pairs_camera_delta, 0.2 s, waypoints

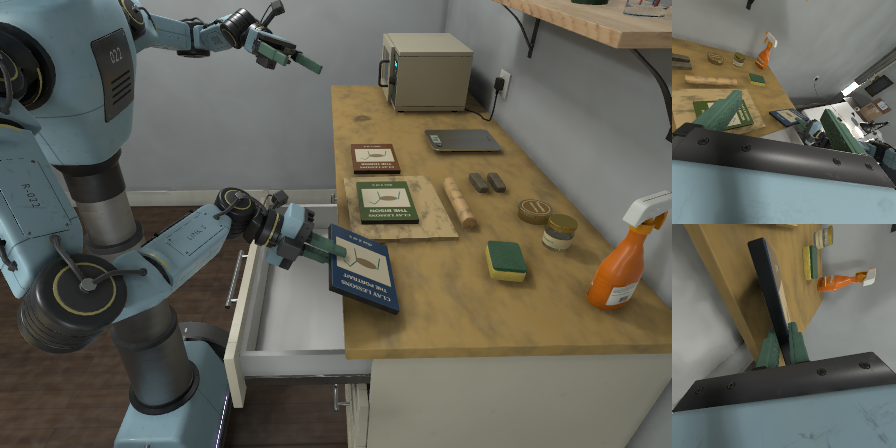R 2 60 816, 89 37 27, 46 -74 -48, 14. L -78 -351 955, 73 55 -40, -56 14 -82, 110. Camera 1477, 0 -83 -55

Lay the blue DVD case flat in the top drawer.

R: position x=+0 y=-3 z=-2 rotation rx=+0.0 ry=+0.0 rz=+0.1 grip=-4 | L: position x=+0 y=+0 z=+0
